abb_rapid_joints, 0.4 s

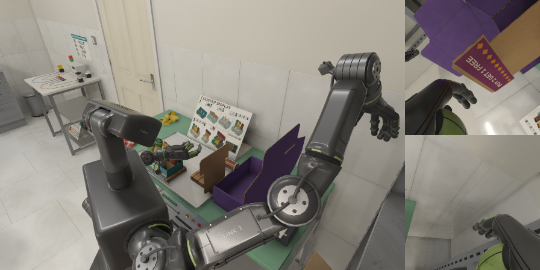R joints 121 22 -67 42 -116 102 -155, 601 -259 1381, 0 0 -100, 98 -19 0, 96, tips 15 -12 123, 21 106 124, 4 106 125, -13 107 122, -28 104 102. L joints -28 17 31 144 66 -33 -118, 394 329 1075, 92 39 5, -39 92 -3, 58, tips 15 -10 125, 24 -83 126, 6 -83 125, -10 -40 66, -22 -39 59. Torso joints 452. Base. Camera -8 -523 1732, 40 74 -54, 87 -48 -2
T_ROB_R: MoveAbsJ [121.0,22.2,-66.6,42.3,-115.9,101.9,-155.1], vmax, fine, tool0;
T_ROB_R: g_MoveTo 96.0;
T_ROB_R: Set_thumb [15.0,-12.0,123.1];
T_ROB_R: Set_index [21.1,105.6,124.2];
T_ROB_R: Set_middle [4.0,106.3,125.3];
T_ROB_R: Set_ring [-12.5,106.7,121.6];
T_ROB_R: Set_little [-28.1,104.4,102.2];
T_ROB_L: MoveAbsJ [-27.7,17.4,30.8,144.0,65.8,-32.6,-117.7], vmax, fine, tool0;
T_ROB_L: g_MoveTo 58.0;
T_ROB_L: Set_thumb [15.1,-10.1,124.5];
T_ROB_L: Set_index [23.6,-83.3,125.5];
T_ROB_L: Set_middle [6.1,-83.0,125.3];
T_ROB_L: Set_ring [-9.7,-40.1,66.0];
T_ROB_L: Set_little [-21.5,-39.4,59.5];
Set_torso [452.3];
Set_base [0.0,0.0,0.0];

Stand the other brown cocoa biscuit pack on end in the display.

T_ROB_R: MoveAbsJ [121.0,22.3,-66.6,42.5,-115.8,102.0,-155.0], vmax, fine, tool0;
T_ROB_R: Set_thumb [14.9,-12.0,123.1];
T_ROB_L: MoveAbsJ [-27.7,17.4,30.8,144.1,65.8,-32.6,-117.7], vmax, fine, tool0;
T_ROB_L: g_MoveTo 57.8;
T_ROB_L: Set_thumb [14.8,-9.9,124.6];
T_ROB_L: Set_index [23.5,-82.5,125.5];
T_ROB_L: Set_ring [-9.8,-40.1,66.2];
T_ROB_L: Set_little [-21.4,-39.4,59.5];
Set_base [1.4,-8.2,-1.3];
